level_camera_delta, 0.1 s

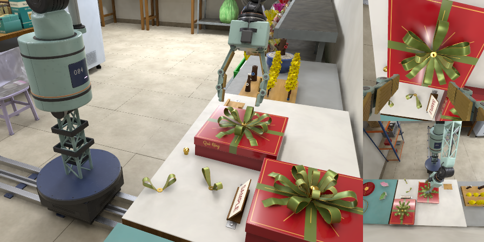R 188 407 895, -14 90 -40, 94 -1 -35, 107. Base. Camera 600, 0 48 88, 100 1 0

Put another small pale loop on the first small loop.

R457501471500490500504 B500500500
